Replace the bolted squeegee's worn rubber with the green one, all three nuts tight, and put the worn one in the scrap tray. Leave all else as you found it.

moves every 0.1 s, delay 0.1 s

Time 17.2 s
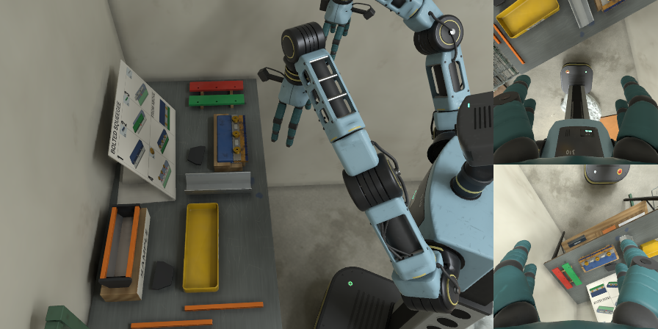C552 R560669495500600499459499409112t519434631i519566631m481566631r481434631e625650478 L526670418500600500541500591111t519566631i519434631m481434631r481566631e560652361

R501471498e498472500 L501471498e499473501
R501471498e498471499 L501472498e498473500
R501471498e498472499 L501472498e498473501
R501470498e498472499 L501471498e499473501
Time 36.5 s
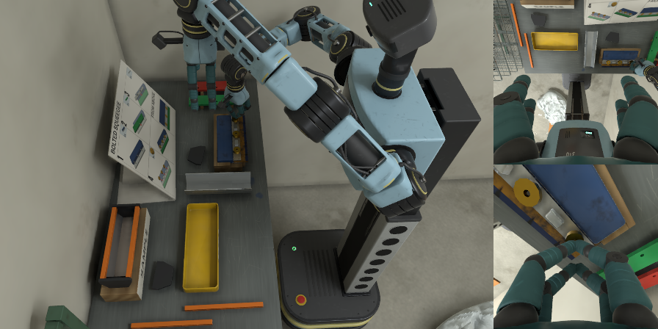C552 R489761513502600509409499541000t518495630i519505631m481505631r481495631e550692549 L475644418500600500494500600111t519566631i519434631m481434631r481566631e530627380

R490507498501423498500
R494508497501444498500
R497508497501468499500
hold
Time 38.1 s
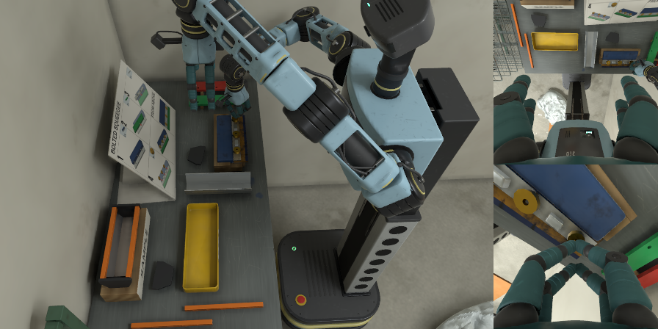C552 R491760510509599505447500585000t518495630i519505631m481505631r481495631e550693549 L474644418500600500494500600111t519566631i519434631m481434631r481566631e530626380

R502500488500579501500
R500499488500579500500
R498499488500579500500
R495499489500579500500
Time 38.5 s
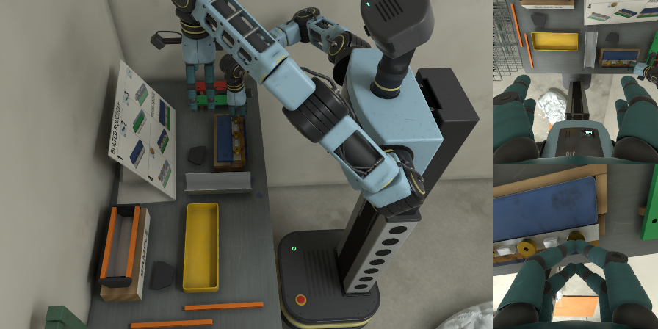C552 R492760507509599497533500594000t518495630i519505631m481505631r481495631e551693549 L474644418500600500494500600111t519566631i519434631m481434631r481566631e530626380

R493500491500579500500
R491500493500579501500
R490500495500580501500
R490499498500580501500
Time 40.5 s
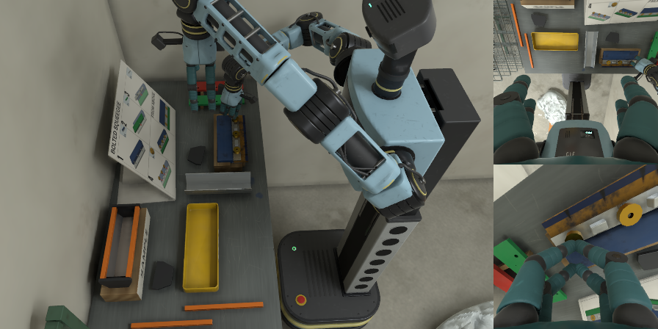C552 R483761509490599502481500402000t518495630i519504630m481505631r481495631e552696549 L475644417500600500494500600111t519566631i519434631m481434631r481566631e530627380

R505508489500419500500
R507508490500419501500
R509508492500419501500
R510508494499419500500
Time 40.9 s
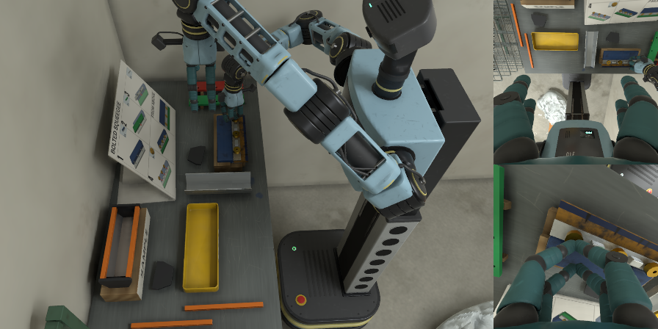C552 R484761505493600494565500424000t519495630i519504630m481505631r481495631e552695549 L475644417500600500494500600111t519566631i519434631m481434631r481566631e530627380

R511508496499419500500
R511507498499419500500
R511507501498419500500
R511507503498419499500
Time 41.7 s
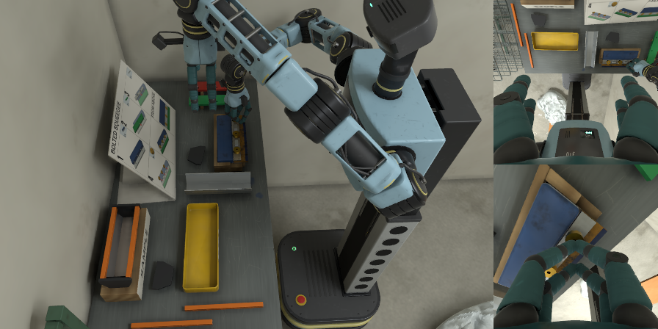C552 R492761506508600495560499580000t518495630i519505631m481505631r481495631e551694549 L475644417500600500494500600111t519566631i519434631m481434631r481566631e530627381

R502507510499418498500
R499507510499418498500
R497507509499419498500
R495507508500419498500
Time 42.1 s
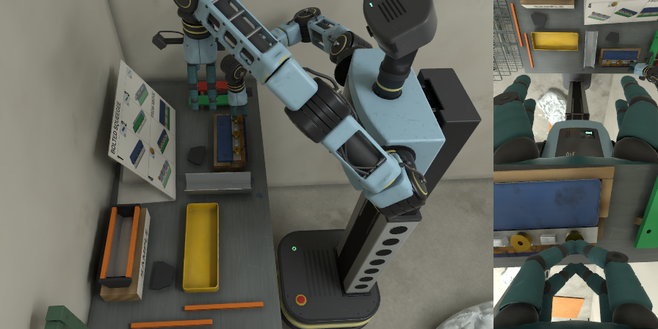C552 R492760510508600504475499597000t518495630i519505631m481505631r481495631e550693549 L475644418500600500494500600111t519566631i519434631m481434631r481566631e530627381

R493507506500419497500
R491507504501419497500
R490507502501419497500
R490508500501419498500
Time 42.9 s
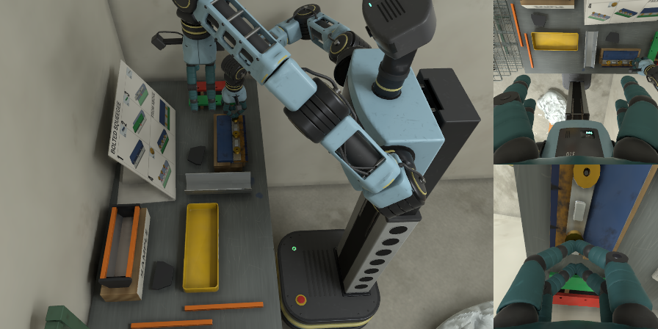C552 R486760513495599509406499465000t518495630i519505630m481505631r481495631e550690550 L475644417500600500494500600111t519566631i519434631m481434631r481566631e530627380

hold
hold
hold
R506502500501524500500
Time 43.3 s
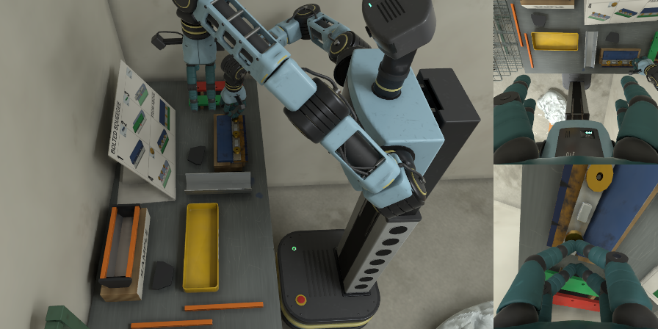C552 R485760512495600509408499460000t518495630i519505630m481505631r481495631e550691550 L475644417500600500494500600111t519566631i519434631m481434631r481566631e530627380

R510498500501549500500
R513497499501569500500
R513497498501576500500
R513498495501579500500
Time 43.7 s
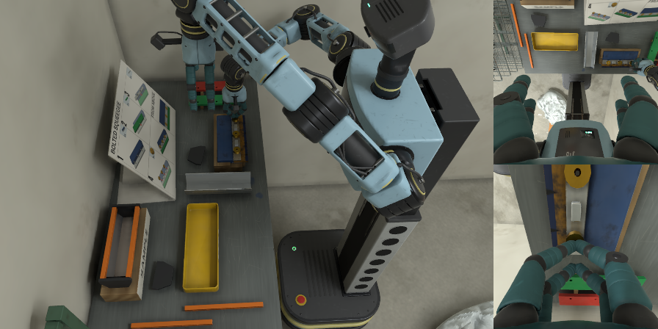C552 R488760513501600510401500511000t518495630i519505631m481505631r481495631e550691549 L474645418500600500494500600111t519566631i519434631m481434631r481566631e530627380

R511498493501579500500
R510499490500580501500
R507499489500579501500
R505500489500579501500
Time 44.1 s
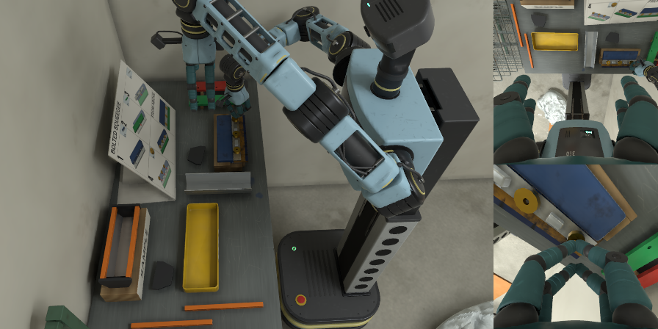C552 R491760510508599505446500584000t518495630i519505631m481505631r481495631e550692549 L474644418500600500494500600111t519566631i519434631m481434631r481566631e530626380

R503500488500579500500
R500500488500580500500e500500500
R497499488500580500500
R495499489500580500500
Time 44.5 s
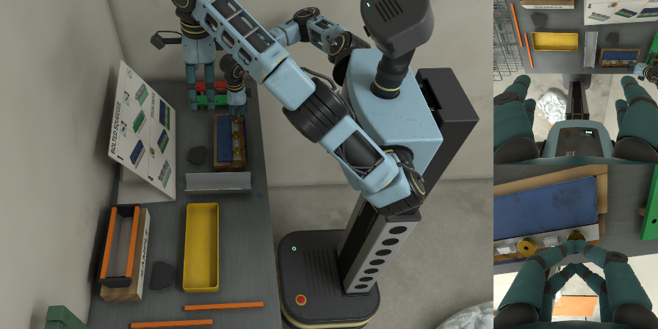C552 R492760507510599497533500595000t518495630i519505631m481505631r481495631e550693549 L474644418500600500494500600111t519566631i519434631m481434631r481566631e530627380

R493499491500579500500
R492500493500579501500
R490500495500579501500
R490499498500579501500
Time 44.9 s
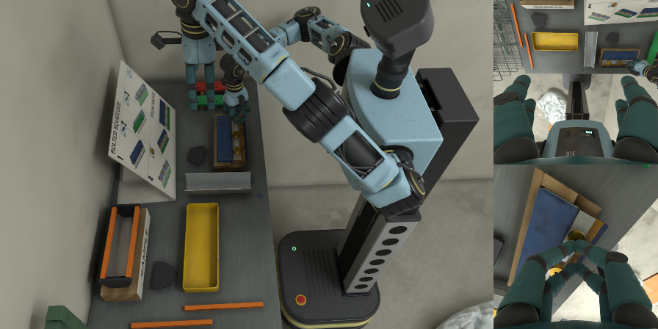C552 R489760504503599490594500533000t518495630i519505631m481505631r481495631e551693550 L474644418500600500494500600111t519566631i519434631m481434631r481566631e530627380

R490499500500579501500
R490499503500579501500
R491500505500580501500
R493499507500580501500
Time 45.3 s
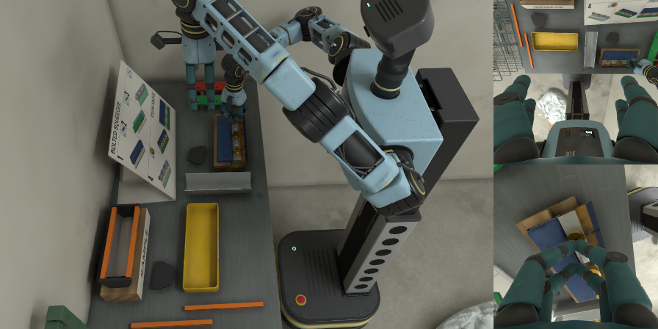C552 R485760504494599492585501447000t518495630i519505631m481505631r481495631e552693550 L474644418500600500494500600111t519566631i519434631m481434631r481566631e530627380

R495499508500580500500
R497499510500579501500
R499499510500579501500
R502499511500579501500
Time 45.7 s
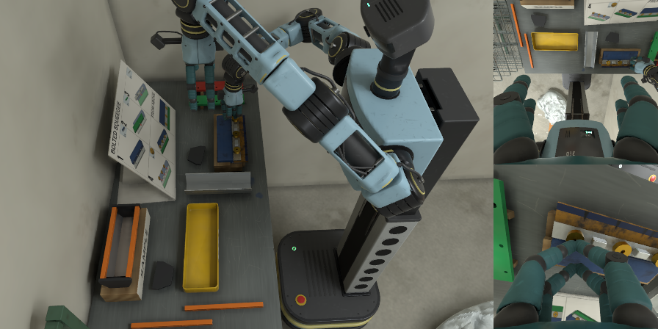C552 R483760508490599499511500401000t518495630i519505631m481505631r481495631e552694549 L474644418500600500494500600111t519566631i519434631m481434631r481566631e530627380

R504500510500575501500
R505505507500555501500
R503509503500527500500
R501509497500487500500
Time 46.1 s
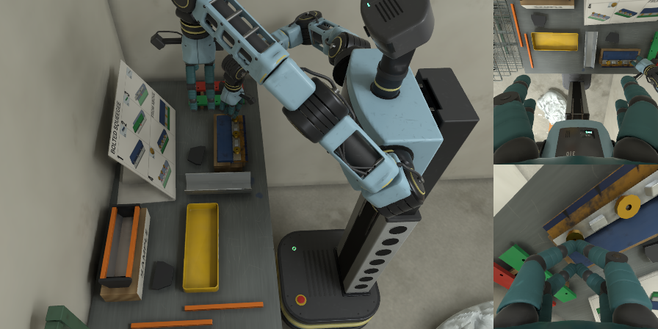C552 R484760511491599506439500421000t518495630i519505631m481505631r481495631e552696549 L474644418500600500494500600111t519566631i519434631m481434631r481566631e530626380

R498508493500454500500
R498508490501432500500
R500508488501422500500
R502508488501420500500
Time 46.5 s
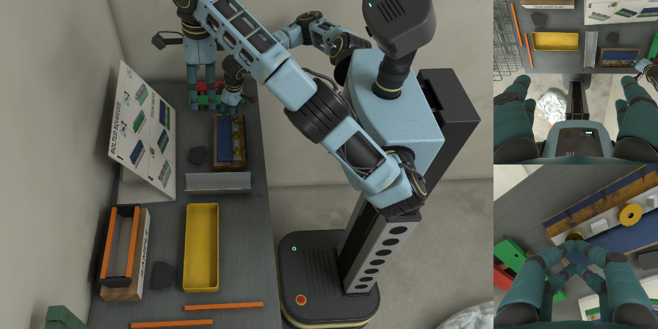C552 R483760509490599502481500402000t519495630i519504630m481505631r481495631e552695549 L475644417500600500494500600111t519566631i519434631m481434631r481566631e530627380

R505508488500419500500
R507508490500419500500
R509508491500419500500
R510508494499419500500
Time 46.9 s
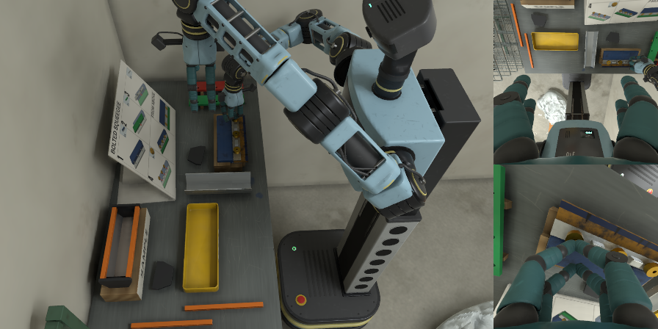C552 R484760505493600494565500424000t519495630i519504630m481505631r481495631e552694549 L475644417500600500494500600111t519566631i519434631m481434631r481566631e530627380

R511508496499419500500
R512507498498419500500
R512507501498419500500
R511507503498419499500
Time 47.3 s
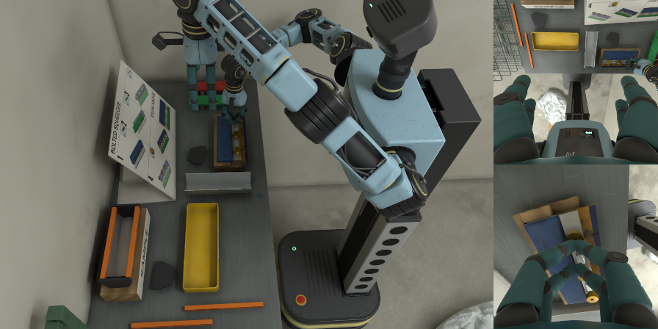C552 R488760504501600491600500503000t519495630i519505631m481505631r481495631e551694549 L475644417500600500494500600111t519566631i519434631m481434631r481566631e530627381

R510508505499419499500
R508507507499419499500
R506507509498419499500
R504507510498418498500
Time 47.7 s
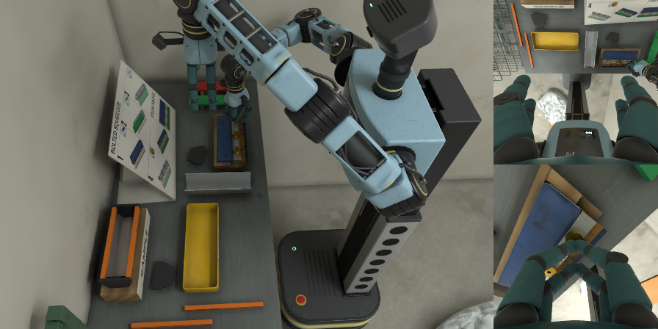C552 R492760506507600496560499580000t518495630i519505631m481505631r481495631e550693549 L475644417500600500494500600111t519566631i519434631m481434631r481566631e530627381

R502507510499418498500
R499507510499419498500
R497507509500419497500
R494507508500419497500
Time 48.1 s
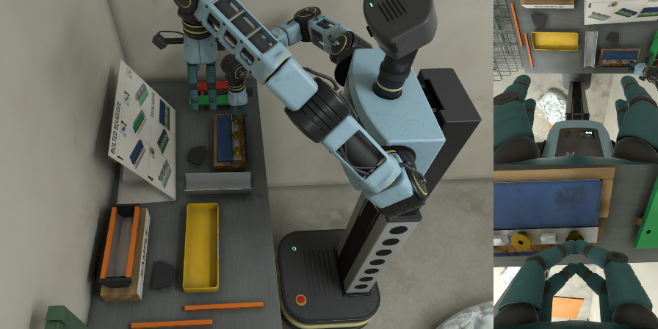C552 R492760510508600503474499597000t518495630i519505631m481505631r481495631e550692549 L475644418500600500494500600111t519566631i519434631m481434631r481566631e530627381

R493507507500419497500
R491508505500419497500
R490508502501419498500
R490508500501418498500
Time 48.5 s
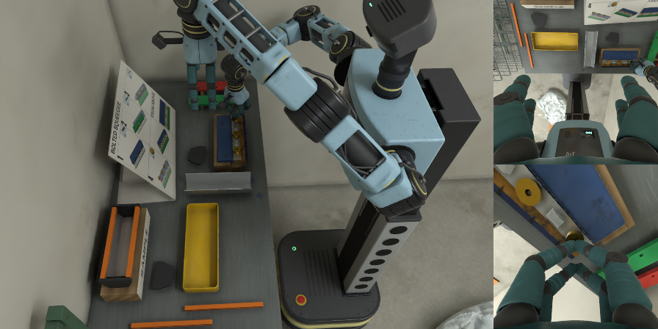C552 R489760513503600509408499540000t518495630i519505630m481505631r481495631e550691549 L475644418500600500494500600111t519566631i519434631m481434631r481566631e530627381

R490508498501423498500
R493508497501444498500
R497508497501468499500
hold
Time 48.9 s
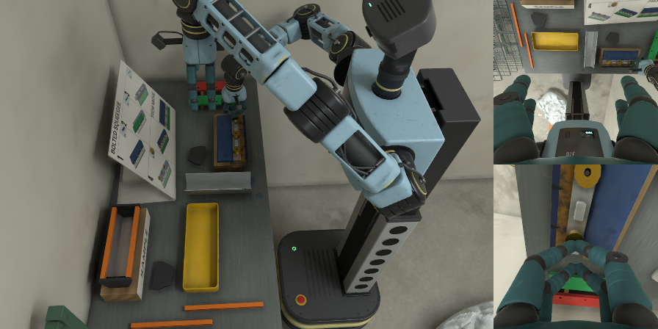C552 R486760513496600509406499465000t518495630i519505630m481505631r481495631e550690550 L475644417500600500494500600111t519566631i519434631m481434631r481566631e530627381

hold
hold
hold
R504501499502512500500t500512493i500479488m500478487r500522487
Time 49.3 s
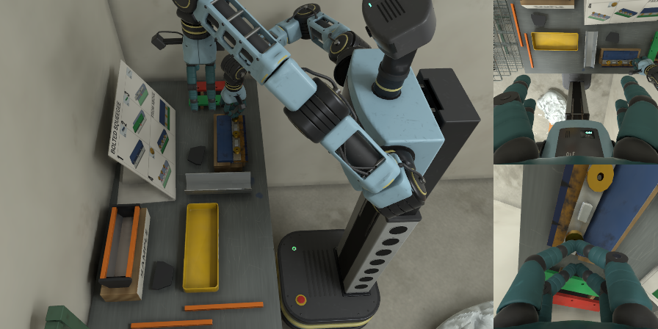C552 R485760512495600509409499459000t518495630i519505630m481505631r481495631e550690550 L475644417500600500494500600111t519566631i519434631m481434631r481566631e530627381

R506495499503527500500t500500498i500495496m500495495r500506495
R508492499507544501500t500485500i500514500m500514499r500486499
R510491498510556501500t500480501i500521501m500520500r500479500
R510493496512563500500r500481501e483512489
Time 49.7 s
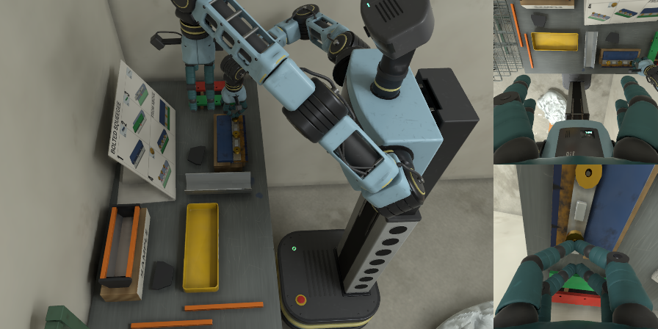C552 R487759513499599513401501490007t518487630i519510630m481510630r481490630e549692549 L474645418500600500494500600111t519566631i519434631m481434631r481566631e530627380

R510495495511567498500
R508497493508569497500m500505500
R507499493505570497500
R506500492502571499500i500501500
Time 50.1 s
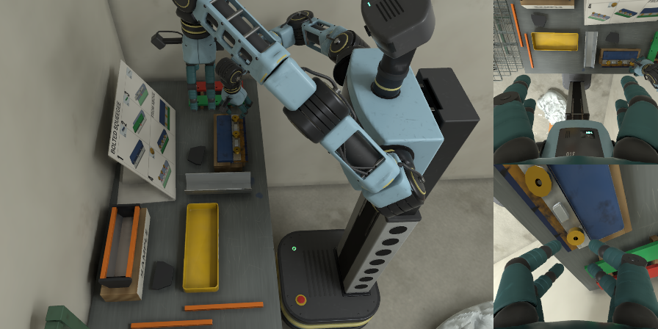C552 R490757511515597519421500561035t518474631i519525631m481525631r481474631e543696545 L474644417500600500494500600111t519566631i519434631m481434631r481566631e530626380

R506500492501572500500
R505499491501572500500
R503500491500572500500
R500500491500572500500
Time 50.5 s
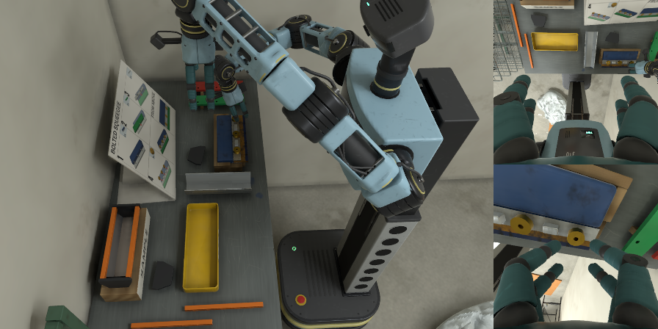C552 R492758509526597503490500599036t518474631i519526631m481526631r481474631e544697545 L474644418500600500494500600111t519566631i519434631m481434631r481566631e530626380

R498500491500573500500
R497500492500573500500
R496500493500572501500
R495500494500572501500
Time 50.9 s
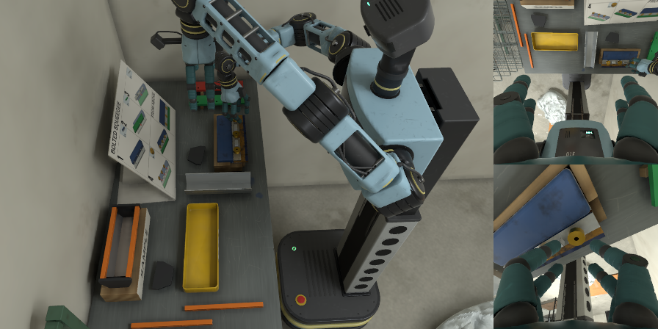C552 R490758505519597483566500575036t518474631i519526631m481526631r481474631e550694548 L474644418500600500494500600111t519566631i519434631m481434631r481566631e530626380

R494499495500572501500
R493499497500572500500
R492500498499572500500
R492500500499572501500
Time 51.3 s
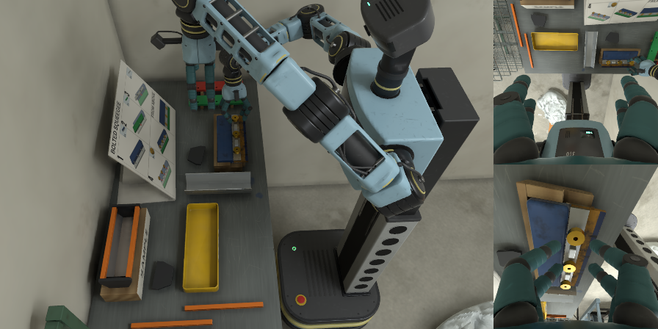C552 R488758504501597475600500503036t518474631i519526631m481526631r481474631e555689552 L474644418500600500494500600111t519566631i519434631m481434631r481566631e530626380

R493500502499572501500
R494499504500572501500
R496499505500572501500
R496499506500573501500
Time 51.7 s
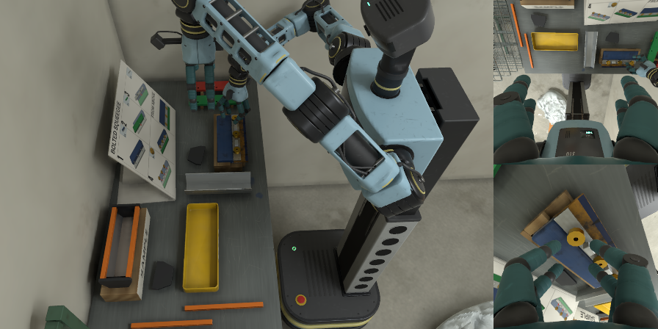C552 R485758506482597482571500429036t518474631i519526631m481526631r481474631e558684553 L474644418500600500494500600111t519566631i519434631m481434631r481566631e530626380

R498500506499573501500
R499500507499572501500
R501500507500569501500
R502501506500559501500
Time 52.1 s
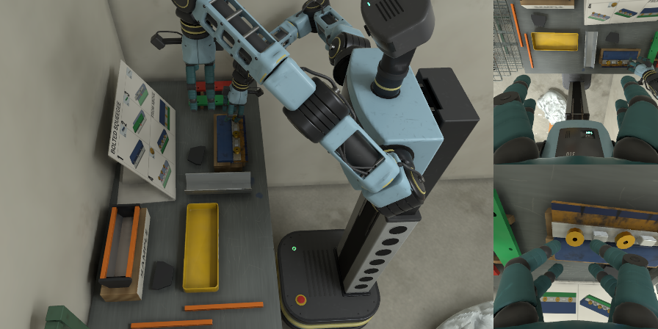C552 R483758508475597501497500400036t518474631i519526631m481526631r481474631e557688552 L474644418500600500494500600111t519566631i519434631m481434631r481566631e530626380

R502502504501545501500
R502508502500528501500
R501513501
R501512500500505500500
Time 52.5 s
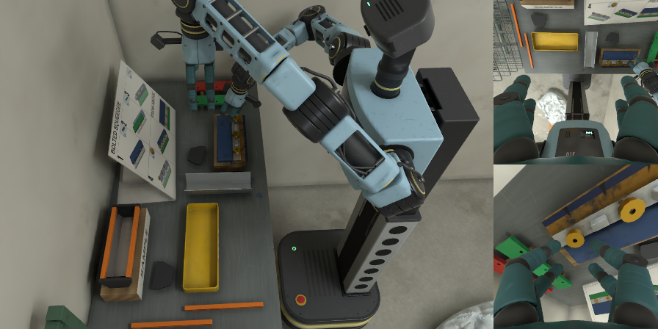C552 R484760510477597513450500413036t518474631i519526631m481526631r481474631e555694550 L474644418500600500494500600111t519566631i519434631m481434631r481566631e530626380

hold
R502502499
hold
hold
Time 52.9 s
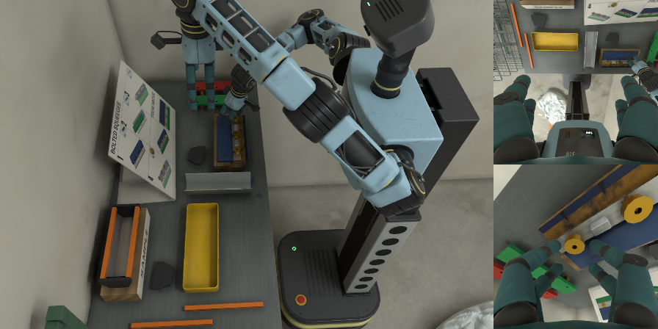C552 R484763510478597513448500414036t518474631i519526631m481526631r481474631e555695550 L474644418500600500494500600111t519566631i519434631m481434631r481566631e530626380

hold
Rt500512500i500489500m500489500r500511500
Rt500503499i500494499m500495499r500505499
Rt500503500i500496500m500496500r500504500
Rt500501500i500495500m500495500r500505500
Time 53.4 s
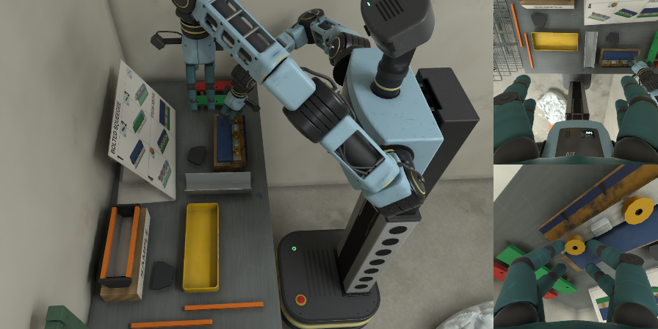C552 R484763510478597513448500414024t518479631i519520631m481520631r481480631e555695550 L474644418500600500494500600111t519566631i519434631m481434631r481566631e530626380

Rt500499500m500496500
Rt500499500i500498500m500495500r500505500
Rt500505499i500494498m500496499r500504499
Rt500510498i500487495m500490496r500510496
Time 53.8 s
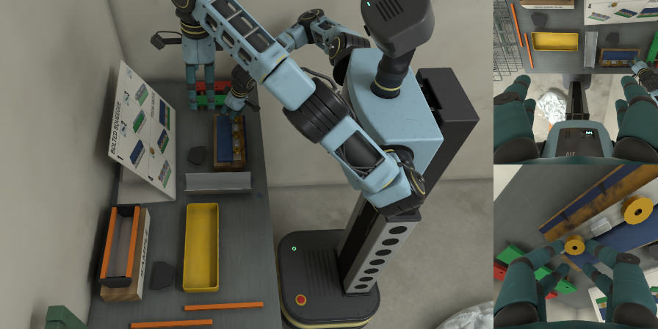C552 R484763510478597513448500414024t518478631i519518632m481516631r481485631e555695550 L474644418500600500494500600111t519566631i519434631m481434631r481566631e530626380

R501500499500487500500t500508498i500488496m500492497r500508497
R500500496500465500500t500508498i500487495m500493497r500507497
R500499493500444500500i500486495
R501499491500431500500t500509497i500484494m500496498r500504498
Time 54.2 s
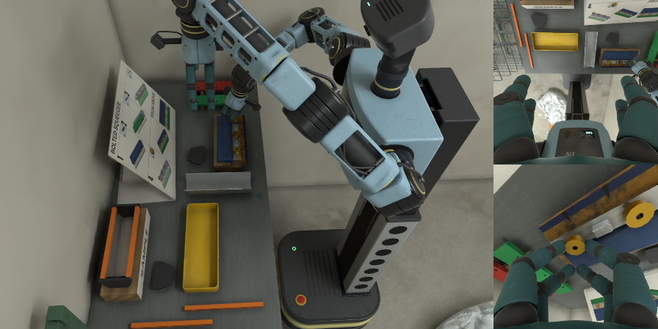C552 R484763510476597508467500406020t518481631i519517631m481508628r481493628e557691551 L474644418500600500494500600111t519566631i519434631m481434631r481566631e530626380

R503499491500427500500t500510497i500483493m500495498r500505498
R504499491500425500500t500512496i500481492m500493497r500507497
R505499492500425500500t500513495i500479491m500492496r500508496
R506499493500425500500r500508496
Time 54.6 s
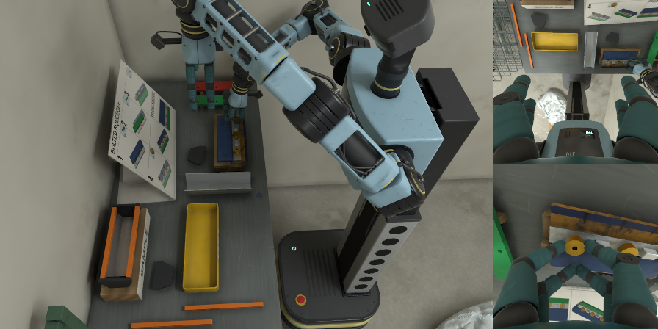C552 R484763506478597488546500411019t518481631i519517631m481506627r481494627e558686553 L474644418500600500494500600111t519566631i519434631m481434631r481566631e530626380

R508499494500425500500
R509499496499426500500
R509499497499426500500
R509499499499425500500
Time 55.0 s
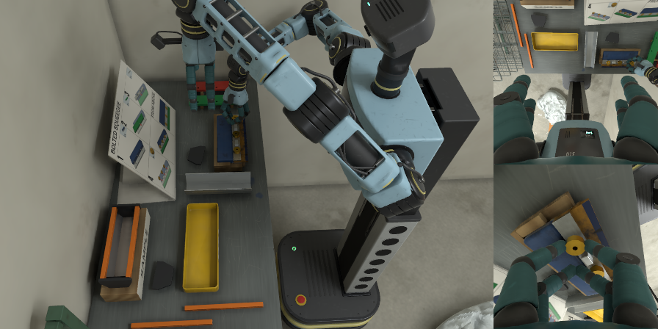C552 R487763504494597475597500475019t518482630i519517631m481506627r481494627e556690551 L474644418500600500494500600111t519566631i519434631m481434631r481566631e530626380

R509499501500425500500
R509499502500425500500
R508499504500425500500
R507499505500425500500
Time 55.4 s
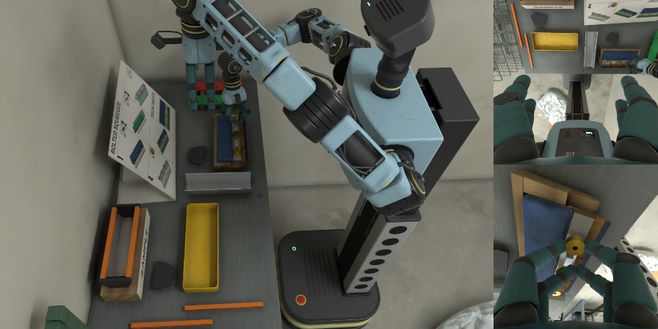C552 R490763505514597479583500556019t518482630i519517631m481506627r481494627e550696548 L474644418500600500494500600111t519566631i519434631m481434631r481566631e530626380

R506499506500426500500
R504499507500426500500
R502499508501426500500
R500499508501425499500
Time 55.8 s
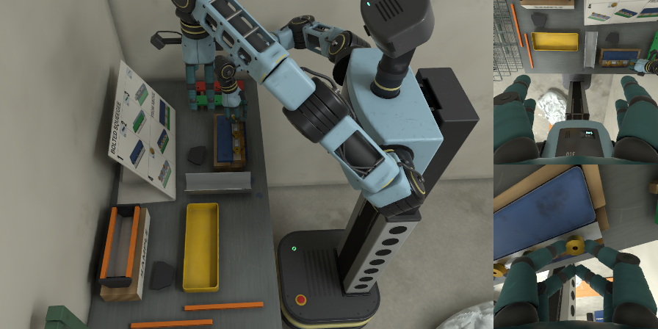C552 R492763508525597496513501599019t518482630i519517631m481506627r481494627e545698545 L474644418500600500494500600111t519566631i519434631m481434631r481566631e530626380

R498499507501425499500
R497499506501426499500
R496499506500426500500
R494499505500426500500
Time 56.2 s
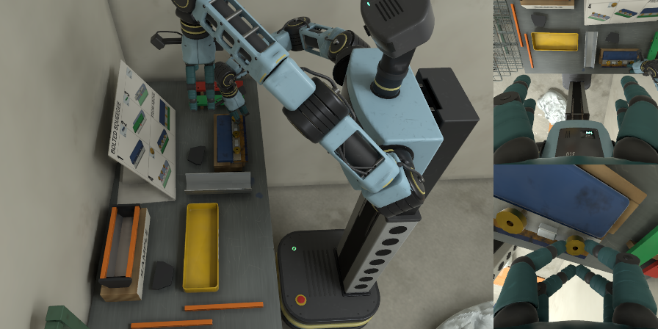C552 R491763511519597517435500576019t518482630i519517631m481506627r481494627e543698544 L474644418500600500494500600111t519566631i519434631m481434631r481566631e530626380

R493499503500426499500
R493499501501426499500
R493499499500426499500
R493499497500426500500
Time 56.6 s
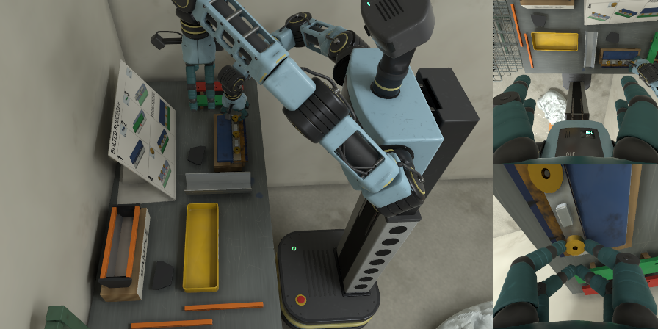C552 R488763512500597526400500502019t518482630i519517631m481506627r481494627e546694547 L474644418500600500494500600111t519566631i519434631m481434631r481566631e530626380

R494499497500438500500
R497499497500460500500
hold
hold
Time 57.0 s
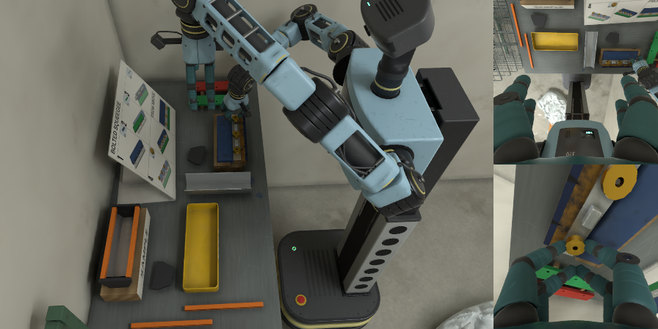C552 R485763512485597521419500442019t518482630i519517631m481506627r481494627e549690549 L474644418500600500494500600111t519566631i519434631m481434631r481566631e530626380

hold
hold
hold
R501497499
R501495499
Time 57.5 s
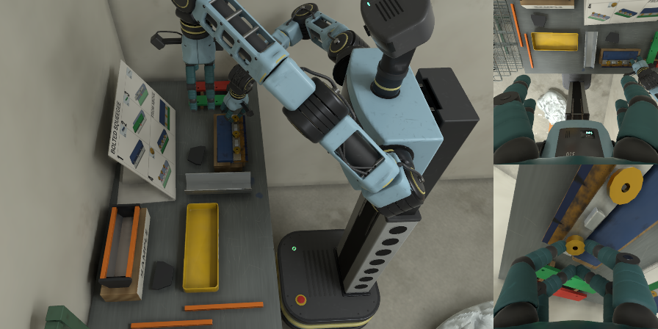C552 R485763512484597520420500440019t518482630i519517631m481506627r481494627e550690550 L474644418500600500494500600111t519566631i519434631m481434631r481566631e530626380

R501494499
R501493500
R501494499
R501494499
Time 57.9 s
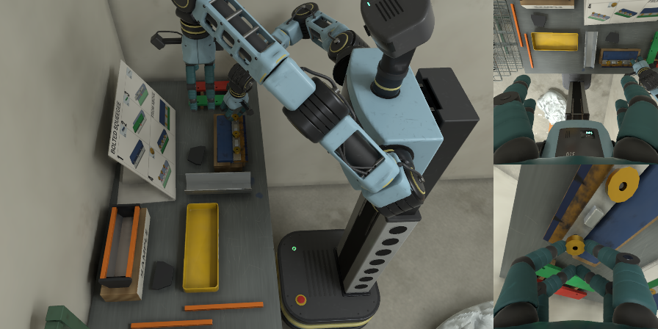C552 R485761512484597520420500440019t518482630i519517631m481506627r481494627e550689550 L474644418500600500494500600111t519566631i519434631m481434631r481566631e530626380

R501495499
hold
hold
hold
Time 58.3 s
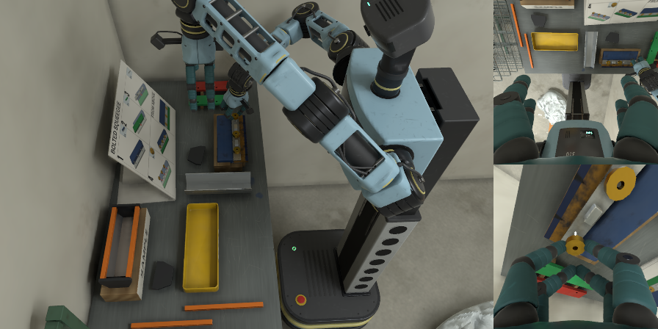C552 R485760512484597520420500440019t518482630i519517631m481506627r481494627e550689550 L474644418500600500494500600111t519566631i519434631m481434631r481566631e530626380

R503490502500505500500
R506482507500513500500
R513481519500532500500
R520487530500551500500
R526495538501565500500
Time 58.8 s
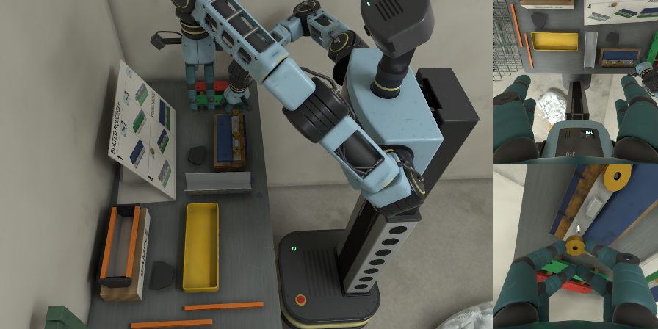C552 R487755515489597523410500457019t518482630i519517631m481506627r481494627e552686551 L474644418500600500494500600111t519566631i519434631m481434631r481566631e530626380

R528498540501571500500
R529499539501573500500
R529499537500573500500
R528498535500573500500
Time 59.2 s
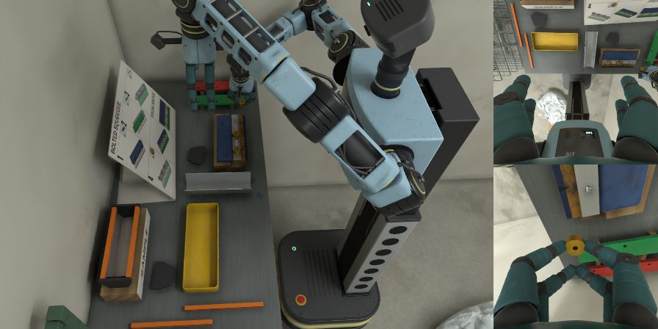C552 R497755528509597524406500534019t518482630i519517631m481506627r481494627e557681553 L474644418500600500494500600111t519566631i519434631m481434631r481566631e530626380

R526499534500573500500
R524503531501569500500
R521510527501563500500
R515526520501547500500
